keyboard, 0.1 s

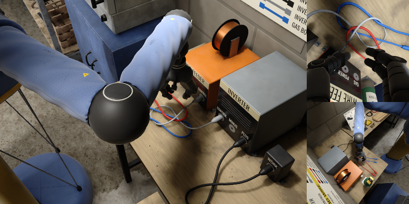R 44 898 825, 2 99 13, -97 -2 26, 36, tips 0 -30 177, 15 28 178, -15 28 178. Base. Camera 1011, -4 75 66, 100 6 0

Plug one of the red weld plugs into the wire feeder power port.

> a14 w18 q4
